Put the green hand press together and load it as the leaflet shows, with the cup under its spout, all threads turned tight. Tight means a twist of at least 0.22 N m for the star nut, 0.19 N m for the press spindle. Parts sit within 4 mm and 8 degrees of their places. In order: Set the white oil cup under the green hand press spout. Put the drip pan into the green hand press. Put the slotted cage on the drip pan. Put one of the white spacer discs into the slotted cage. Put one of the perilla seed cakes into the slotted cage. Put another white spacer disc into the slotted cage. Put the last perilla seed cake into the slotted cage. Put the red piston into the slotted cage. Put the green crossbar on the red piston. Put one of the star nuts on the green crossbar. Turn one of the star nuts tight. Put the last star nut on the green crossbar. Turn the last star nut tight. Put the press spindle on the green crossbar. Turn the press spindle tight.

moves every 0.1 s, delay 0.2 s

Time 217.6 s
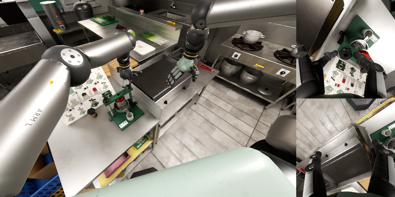C551 R547599359500600499403500477126t500425645i523574647m500574647r477574647e598505308 L468624380500600500494500400039t500529645i523399630m500472647r477399631e451540307

Lt500495500m500505500
L499499497501500500500t500499500m500501500
Lt500490497i500500499m500515495r500499499
L498499497t500481493i500503502m500528488r500502502
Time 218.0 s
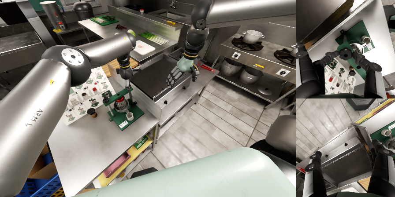C551 R547599359500600499403500477126t500425645i523574647m500574647r477574647e597505308 L468624380500600500506500400032t500526645i523399631m500476647r477400631e450540307

L499499497500504500500t500476490i500506505m500534483r500506504
L499499497500523500500t500478491i500506505m500531485r500507505
L499498497500545500500t500477491i500505503m500531486r500507505
L499498497500555499500t500478491i500504503r500507504
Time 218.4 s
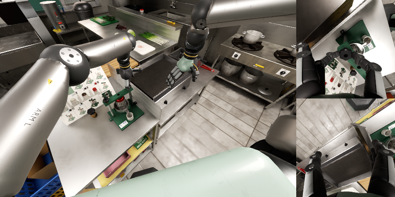C551 R547599359500600499403500477126t500425645i523574647m500574647r477574647e597505308 L468624380500600500491500400027t500524644i523406637m500479646r477405636e450539307

L499498497500555499500r500507504e501495499
L499498497500556500500i500505503r500507504e503501500
L500498497500555500500t500479492i500502501r500507504e504502500
L500498497500555499500r500507504e504502500
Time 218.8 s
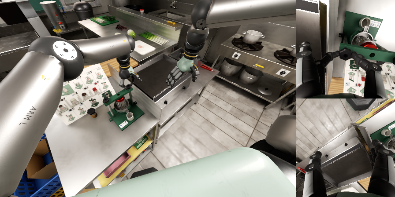C551 R547599359500600499403500477126t500425645i523574647m500574647r477574647e598505308 L468624380500600500419500441027t500523644i523410640m500479646r477413640e449535306

L499498497500556499500i500502501m500530487r500507504e503506501
L499499497500556500500i500504502e504506501
L500498496500555500500e504502500
L500498496500557500500t500480492i500504502m500529487r500502501e504503500
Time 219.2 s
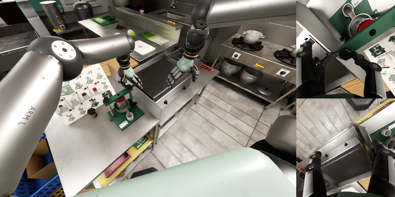C551 R547599359500600499403500477126t500425645i523574647m500574647r477574647e598505308 L468624380500600500402500521027t500523644i523414641m500479646r477420645e448535306

L499499496500556499500i500504502r500501500e504503500
L499498496500555499500e503505501
L499498496500556500500t500480493i500503502m500528488e505506501
L499499496500556500500i500503501m500527488e505503500
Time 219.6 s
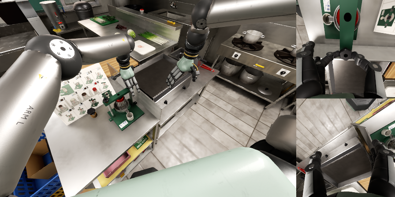C551 R547599358500600499403500477126t500425645i523574647m500574647r477574647e598505308 L468624380500600500452500588027t500524644i523418644m500479646r477423645e448535306

L499498496500555500500t500481493e504502500
L499498496500555500500i500501500e505502500
L499499496499556499500i500501500m500527489e505503500
L499499496499555499500e504506501
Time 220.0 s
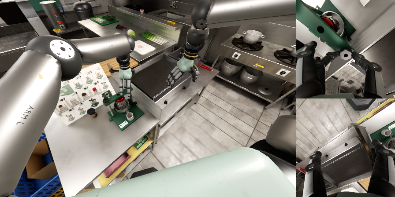C551 R547600358500600499403500477126t500425645i523574647m500574647r477574647e598505308 L468624380500600500535500594027t500524645i523421645m500479646r477422645e448534306

L499499496500556500500e504505501
L499499496500556500500e505502500
L499499497500556499500m500526489e504503500
L499499497500556499500e505503500
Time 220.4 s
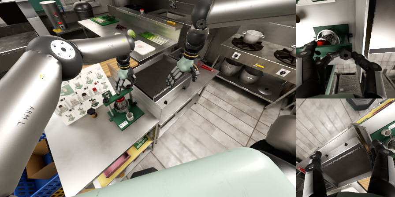C551 R547600358500600499403500477126t500425645i523574647m500574647r477574647e598505308 L468624380500600500594500535027t500524645i523422645m500479646r477422645e448534306

L499499497500553500500t500482494m500525490
L499499497500543500500
L499498497500530500500t500487496m500519493
L498499497500516500500t500495499m500507498
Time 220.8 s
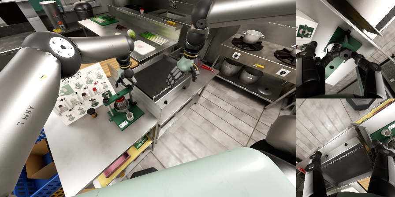C551 R547599358500600499403500477126t500425645i523574647m500574647r477574647e598505308 L468624380500600500592500460027t500524645i523422645m500479646r477422645e448532305

L498499497t500501500m500501500
L498499497500499499500m500499500
L498499497500494500500t500501500
L499499497500474500500t500501500e503514503
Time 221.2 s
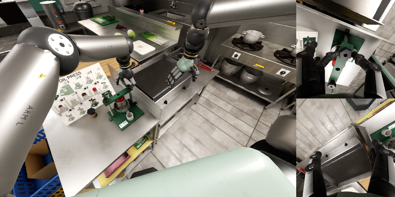C551 R547599359500600499403500477126t500425645i523574647m500574647r477574647e597505308 L468624380500600500585500448031t500525645i523422645m500477647r477422645e448530305

L500499498500453500500t500503500m500498500
L499500497500444500500t500504499m500496499
L499500497500444501500m500497500
L498499497500444501500t500501500i500494497m500497500r500494497
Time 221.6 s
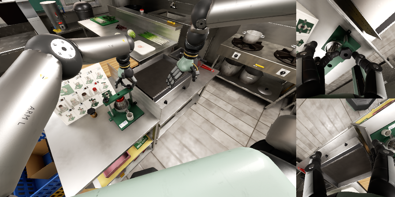C551 R547599359500600499403500477126t500425645i523574647m500574647r477574647e598505308 L468624380500600500600500505035t500528645i523422645m500475647r477422645e448535306

L499499496500443500500t500501500i500487493r500485492
L499499496501443500500i500486492r500483491e504509500
L499500496500443501500i500487492r500484490e504501500
L499499496500444501500i500489492r500489491e505501500
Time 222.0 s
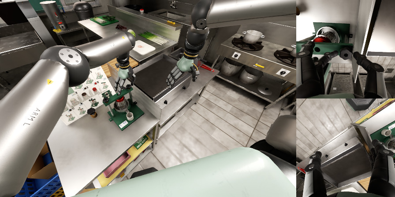C551 R547599359500600499403500477126t500425645i523574647m500574647r477574647e597505308 L468624380500600500560500580039t500529645i523412640m500473647r477410639e449541307

L500499496500442501500i500491493r500493494e505503501
L500499497501442500500i500493495r500495495e503504500
L500499497501443500500e503504500
L498500497500443500500i500497498r500498498e505502499
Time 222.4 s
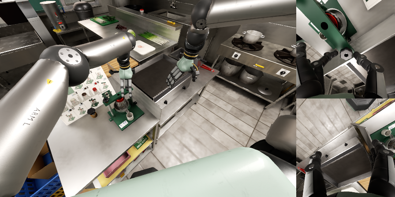C551 R547599359500600499403500477126t500425645i523574647m500574647r477574647e597505308 L468624380500600500478500598039t500529645i523401632m500472647r477400631e449540307

L499500497500443500500e505503500
L499499497500443501500i500499499e507503500
L499499497500443500500e504504501
L499498497501442500500e504504499
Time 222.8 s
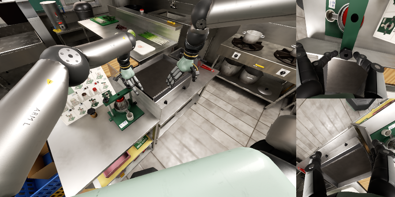C551 R547599359500600499403500477126t500425645i523574647m500574647r477574647e598505308 L468624380500600500411500546039t500529645i523398630m500472647r477398629e450540307

L498499497500442500500e504504500
L499500497500442500500e505503500
L498499497500443501500e504502501
L498499497500444501500e505502500
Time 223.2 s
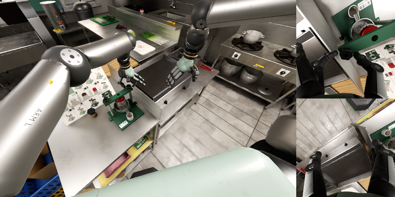C551 R547599359500600499403500477126t500425645i523574647m500574647r477574647e598505308 L468624380500600500408500460039t500529645i523397629m500472647r477398629e450540307

L499499497501444500500e502504500
L499499497501442500500e501505501
L498499497500446500500t500499500m500502500e503503501
L498500497500466500500t500496500m500505500
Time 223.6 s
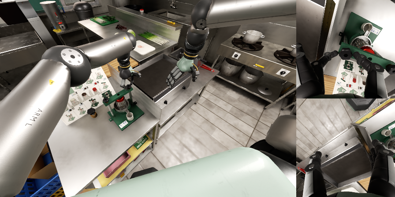C551 R547599359500600499403500477126t500425645i523574647m500574647r477574647e597505308 L468624380500600500471500404039t500529645i523397629m500472647r477398629e450541307

L499499497501486500500
Lt500496500m500505500
L498499497500500500500t500496500m500504500
Lt500497499m500506498
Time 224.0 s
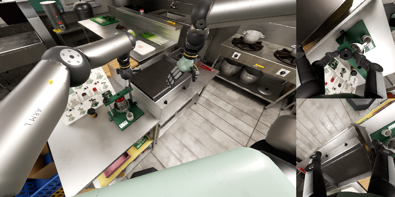C551 R547599359500600499403500477126t500425645i523574647m500574647r477574647e597505308 L468624380500600500503500400032t500527645i523397629m500477647r477398629e450541307

Lt500487496i500504504m500520492r500502502
L499499496500504500500t500478492i500506505m500533485r500505504
L499499496500522500500t500476490i500506505m500535482r500506505
L499499497500542500500t500479492i500506505m500531486r500506505
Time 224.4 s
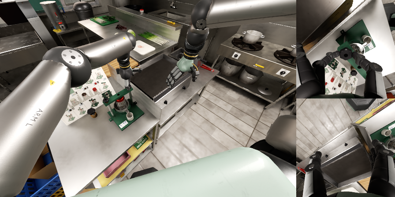C551 R547600359500600499403500477126t500425645i523574647m500574647r477574647e597505308 L468624380500600500500500400028t500525644i523400631m500479646r477399630e450541307

L499499497500551499500t500478492i500506505m500532485r500506505
L499499496500552499500t500476490i500506505m500535482r500507505
L499499497500552500500i500506504r500507504e502496499
L499499497500553500500i500504503r500507504e504502500
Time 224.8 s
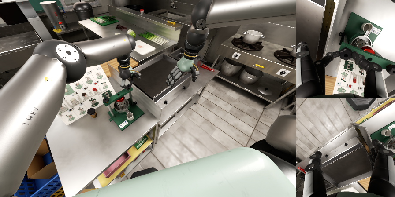C551 R547599359500600499403500477126t500425645i523574647m500574647r477574647e598505308 L468624380500600500435500424027t500524644i523407637m500479646r477407636e448535306

L499498497500553499500i500503502r500507504e502505501
L499499497500553499500i500503502r500506504e502505501
L499499497500553500500i500501501r500506503e505503500
L499499497500552500500i500501501r500506503e505503500
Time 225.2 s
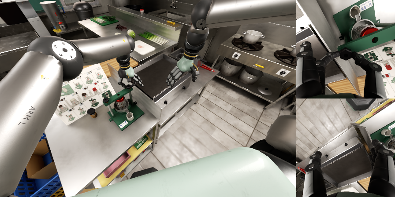C551 R547600359500600499403500477126t500425645i523574647m500574647r477574647e598505308 L468625380500600500400500496027t500524644i523411640m500479646r477415641e448535306

L499499497500552500500r500506503e503505501
L499499497500553500500e503505501
L499499496500553500500e504503500
L499499496500553499500e503503500
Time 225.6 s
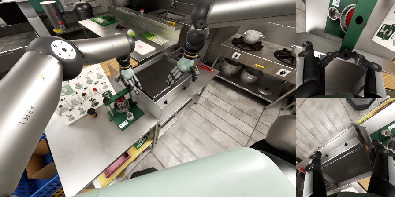C551 R547600359500600499403500477126t500425645i523574647m500574647r477574647e598505308 L468625380500600500427500569027t500524644i523412641m500479646r477421644e448535306

L499499497499553499500e503505501
L499499496500553500500e504506501
L499499496500553500500e503505501
L499499496500553500500e504502500
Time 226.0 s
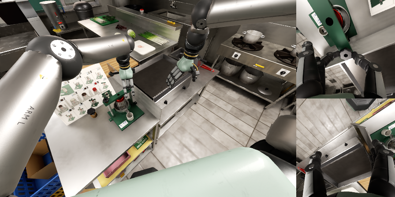C551 R547599358500600499403500477126t500425645i523574647m500574647r477574647e598505308 L468624380500600500500500600027t500524644i523412641m500479646r477422645e448535306

L499499496500553500500e504502500
L499499496499552499500e504506501
L499499497499553499500e505505501
L499499496500552500500e506503500
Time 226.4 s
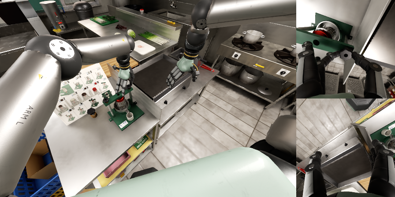C551 R547599358500600499403500477126t500425645i523574647m500574647r477574647e598505308 L468624380500600500572500570027t500524644i523412641m500479646r477422645e448535306

L499499496500548500500e505503500
L499499497500541500500e505503500
L499499497500534500500
L499499498500529499500
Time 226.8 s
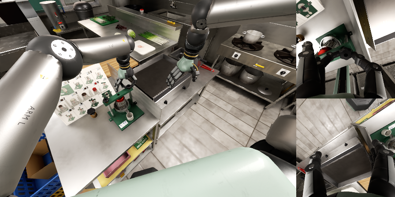C551 R547599358500600499403500477126t500425645i523574647m500574647r477574647e598505308 L468624380500600500600500506026t500523644i523412641m500480646r477422645e448534306

L499499498500523499500
L499498498500518500500
L499499498500513500500
L499499497501509500500
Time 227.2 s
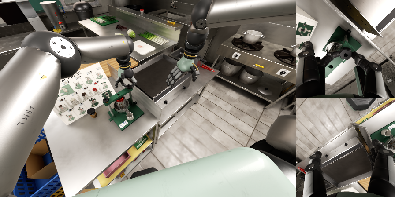C551 R547599359500600499403500477126t500425645i523574647m500574647r477574647e598505308 L468624380500600500596500471027t500524644i523412641m500479646r477422645e448532305

hold
L499499498500503499500
hold
hold
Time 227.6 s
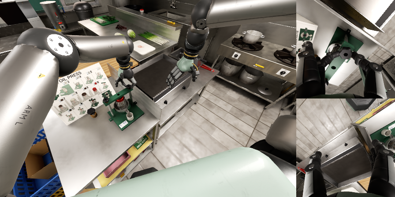C551 R547599359500600499403500477126t500425645i523574647m500574647r477574647e598505308 L468624380500600500593500464026t500524644i523412641m500479646r477422645e448531306

Lt500481492i500499499m500529487
Lt500488498i500501501m500524493
Lt500508506i500505502m500499503r500502501
Lt500536506i500508504m500475506r500503501
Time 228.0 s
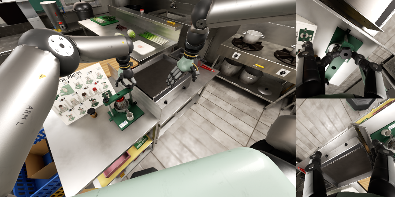C551 R547599359500600499403500477126t500425645i523574647m500574647r477574647e598505309 L468624380500600500593500464027t500524644i523412641m500479646r477422645e448531306

Lt500548501i500512505m500457502r500504501
Lt500544496m500453498
Lt500526494i500506502
Lt500513496m500482496
